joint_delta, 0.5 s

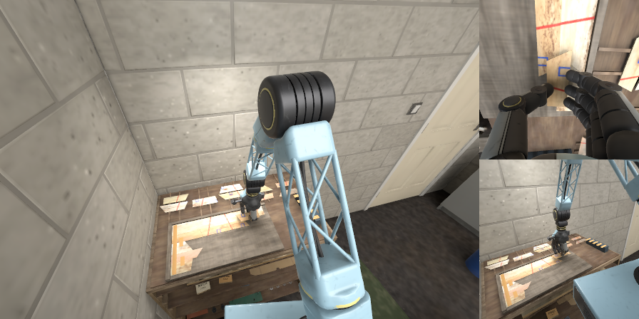R joints -15 33 -4 123 8 19 -7, 603 114 74, 8 2 -100, 98 20 8, 20, tips 0 -23 176, 30 21 178, 0 21 178, -30 21 178. Torso joints 572. Base. Camera 27 198 886, 79 -4 -61, -5 -100 0

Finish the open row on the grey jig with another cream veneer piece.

R577499520545494449446485t500505498i500498499m500498500r500498499 B500500500
